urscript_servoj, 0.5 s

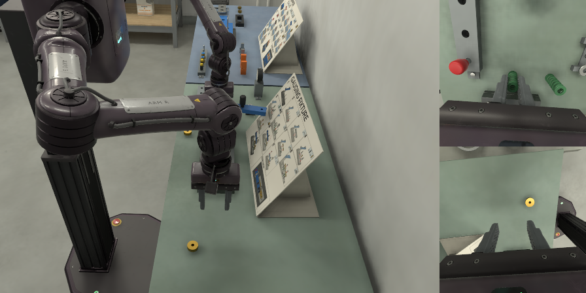R joints 87 75 -101 108 -77 -5 32, 410 -369 1044, 0 0 -100, -100 0 0, 50. L joints 81 50 -124 98 -50 -11 46, 410 263 896, 0 0 -100, 100 0 0, 17. Torso joints 901. Base. Camera 416 -1001 1754, 0 77 -64, 100 2 3
servoj([1.5270, 1.3053, -1.7664, 1.8790, -1.3477, -0.0863, 0.5647]) # right
rq_move(140) # right
servoj([1.4219, 0.8668, -2.1561, 1.7107, -0.8812, -0.1865, 0.8065]) # left
rq_move(216) # left
set_torso([0.901])
set_base([0.000, 0.000, 0.0000])

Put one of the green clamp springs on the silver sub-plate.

servoj([1.5270, 1.3069, -1.7663, 1.8808, -1.3476, -0.0867, 0.5647]) # right
servoj([1.5022, 0.9253, -2.1201, 1.8129, -0.9820, -0.1788, 0.8453]) # left
rq_move(254) # left
set_base([0.000, 0.000, -0.0001])
